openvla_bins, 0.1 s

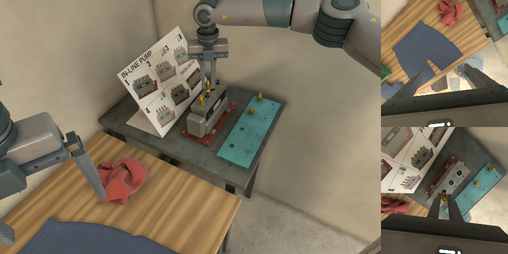R 64 -156 899, 6 69 72, 100 -3 -5, 21. L -210 132 385, 5 69 72, 87 -39 31, 128. Base. Camera 752, -5 -69 -72

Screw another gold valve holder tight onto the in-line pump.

128 129 129 128 128 128 0 128 128 128 128 128 128 255 128 128 128
